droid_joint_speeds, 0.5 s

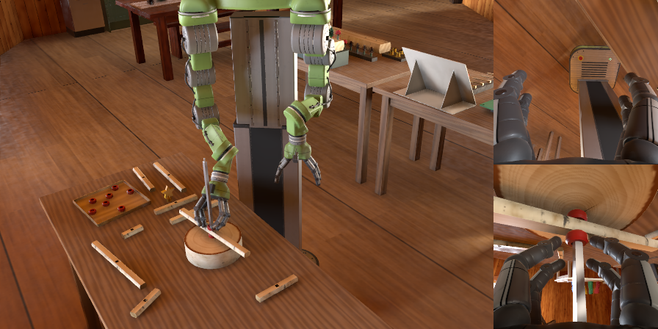R joints -28 -23 21 96 132 75 114, 477 -104 119, 63 -13 -77, 21 98 0, 36, tips 18 -26 147, 18 27 146, -18 23 146, -18 -24 146. L joints -8 -57 48 114 130 134 -131, 251 173 187, 0 0 -100, 0 -100 0, 126, tips 18 74 147, 18 -74 147, -18 -74 147, -18 74 147. Torso joints 827. Base. Camera 1833 368 1131, -85 -21 -48, -20 98 -6

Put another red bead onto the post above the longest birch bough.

[-0.05, -0.06, 0.02, 0.07, -0.04, 0.05, 0.02, 0.64, 0.000, 0.000, -0.002, 0.000, -0.001, -0.001, 0.000, 0.000, 0.000, 0.000, 0.000, 0.000, 0.00, 0.00, 0.00, 0.00, 0.00, 0.00, 0.00, 0.00, 0.000, 0.000, 0.000, 0.000, 0.000, 0.000, 0.000, 0.000, 0.000, 0.000, 0.000, 0.000, 0.000, 0.000, 0.000, 0.000]
